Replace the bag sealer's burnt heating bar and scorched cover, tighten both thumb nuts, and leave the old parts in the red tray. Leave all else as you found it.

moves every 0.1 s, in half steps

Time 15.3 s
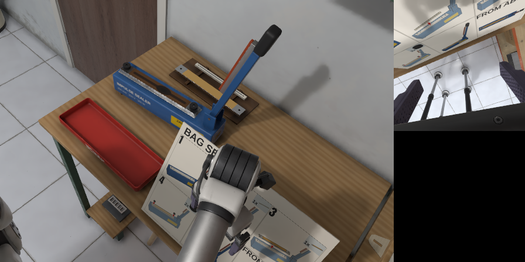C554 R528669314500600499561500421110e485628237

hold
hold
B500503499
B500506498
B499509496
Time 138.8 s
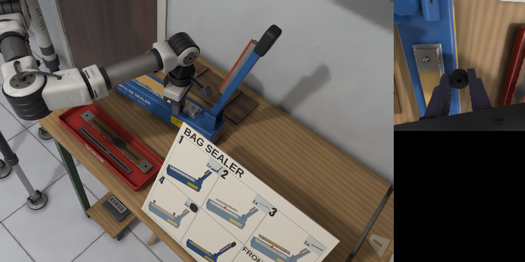C554 R512699418499600501460500408024e430648380

R561460538498462499500
R539474523499474498500
R519488510499486498500
hold
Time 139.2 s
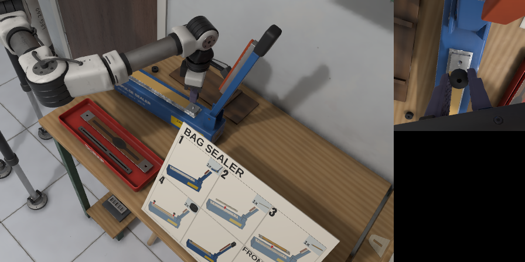C554 R522693423500600500480500402024e439645385

hold
hold
R500508500
R500516500
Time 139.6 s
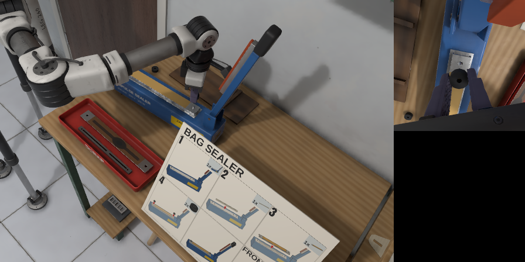C554 R522694423500600500481500402024e439645385

R500528500
R499536498
R499536498
R499532498
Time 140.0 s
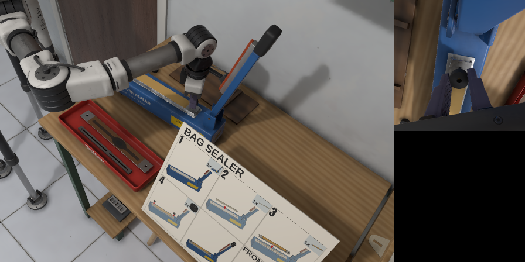C554 R522701423500600500481500402024e439648385

R500526500
R500520500
R500514500
R500508500
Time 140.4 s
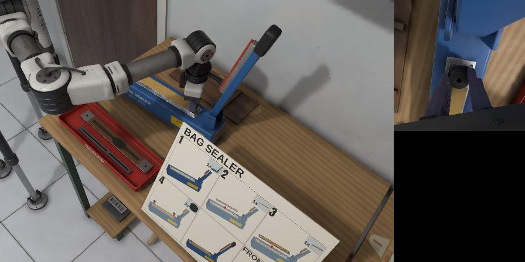C554 R522704423501600500480500402024e439650385

hold
hold
R500506500501528502500e500506500
R500506500501560502500
R500506500502590501500
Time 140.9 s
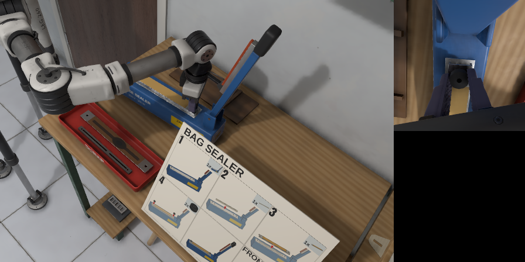C554 R522704423500600500463500407024e439651385

R500506500502608499500
R500506500502620499500
R500506500502622499500e500500500
R500506500502622499500
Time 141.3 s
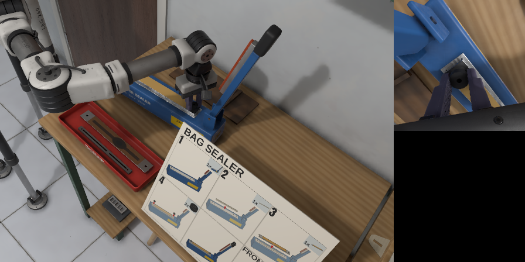C554 R522704423500600500408500460024e439649385

R500504500502622499500
R500506500502624501500
R498506501502624501500
R498506499501622502500e498498499
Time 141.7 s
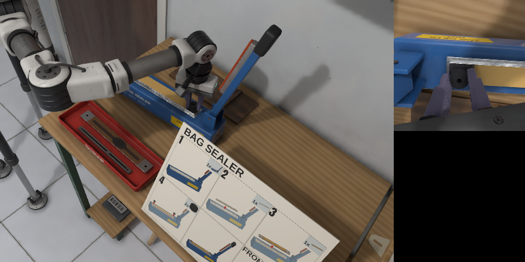C554 R522704423500600500409500542023e439648385

R498504499501622502500
R498504501501622502500
R498504501502616501511
R498504501502576499500
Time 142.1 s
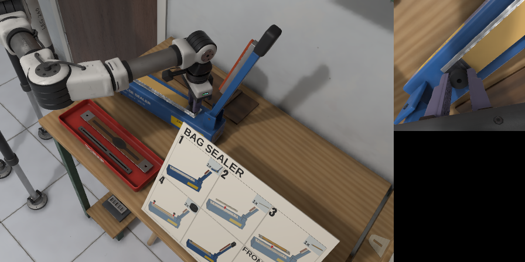C554 R522704423500600500469500595023e439647385

R498504501500532500500
hold
R500500500501492502500
R500500500501450502500
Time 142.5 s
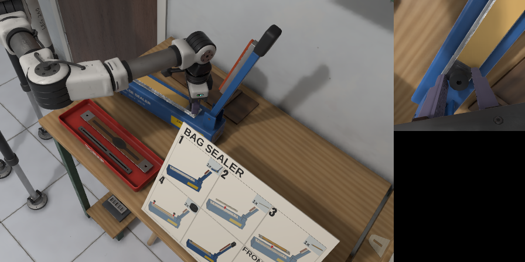C554 R522705423500600500481500598034e439647385

R500500500500406500500
R500500500499378498500
R500500500499372498500
R500500500498370501500
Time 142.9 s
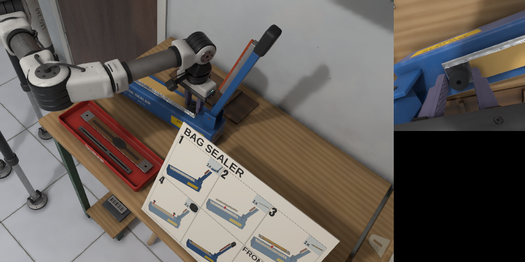C554 R522705423500600500419500559034e439648385

R500500500498370501500e504516501
R500500500498370501500
R500500500500370500500
R500498500500370500500
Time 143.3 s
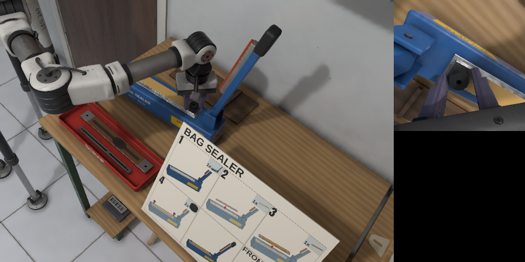C554 R522705423500600500404500473034e439650385

R500498500500372500500
R500500500498372501500
R500500500498370501500
R501500502498370501500
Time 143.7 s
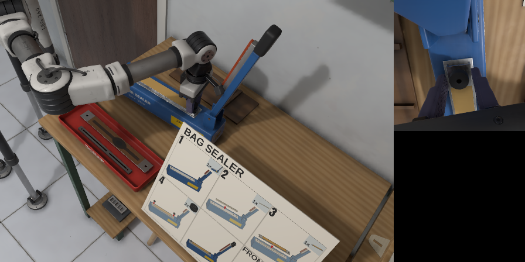C554 R522704423500600500461500408034e439651385

R502500499500378500466
R500500500500420500500
hold
hold
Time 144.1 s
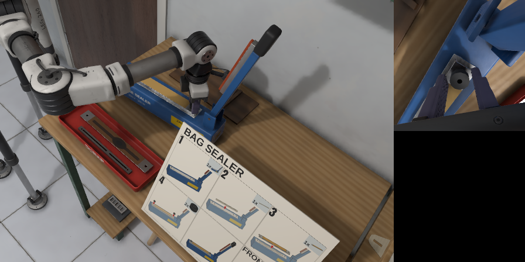C554 R522704423500600500517500401034e440651385

R500500500500500500500
hold
R500500500500508500500
R500500500500550500500
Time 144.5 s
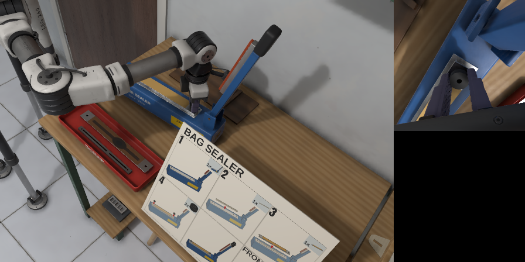C554 R522704423500600500516500401024e440651385

R500500500500596500500
R500500500502624499500
R500500500502628499500e498502499
R500500500502628499500
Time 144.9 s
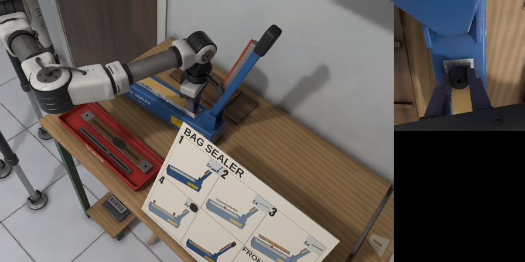C554 R522704423500600500444500417024e439650385

R500500500502630499500
R500500500502630499500
R500500500502630499500
R500500500502630499500
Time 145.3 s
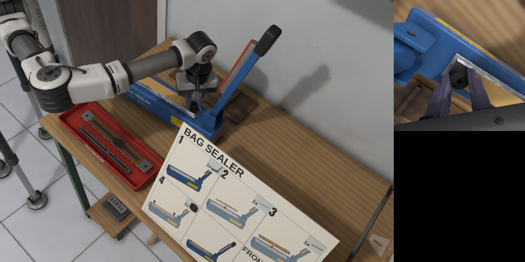C554 R522704423500600500400500492024e439649385

R500500500500630500500
R500500500500630500500e500498500
R500500500502628499500
R500500500502628499500
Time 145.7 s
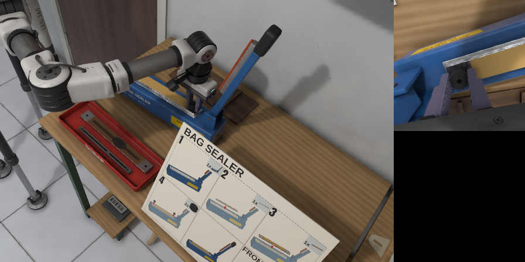C554 R522704423500600500432500573024e439648385

R500500500502622499510
R500500500501580502500
R498500501501534502500
hold
